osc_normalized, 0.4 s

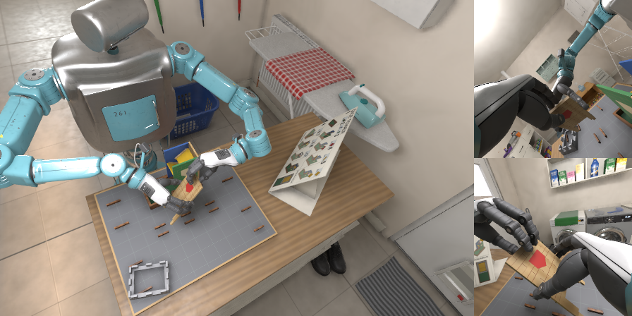R 558 31 1058, 9 79 -61, 100 -7 7, 77, tips 15 -2 125, 21 89 126, 4 90 126. L 552 74 1110, 2 -60 -80, 9 80 -59, 24, tips 15 -27 124, 21 -66 125, 4 -67 125. Base. Camera 954 -114 1814, -47 39 -79, 51 85 12

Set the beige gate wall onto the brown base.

[0.000, 0.000, 0.000, 0.000, 0.000, 0.000, -0.28, 0.000, 0.000, 0.000, 0.000, 0.000, 0.000, 0.000, 0.000, 0.000, -0.001, -0.003, -0.004, 0.000, 0.000, 0.000, 0.64, 0.000, -0.034, 0.002, 0.000, 0.025, 0.000, 0.000, 0.026, -0.001, 0.000, 0.000, 0.000]
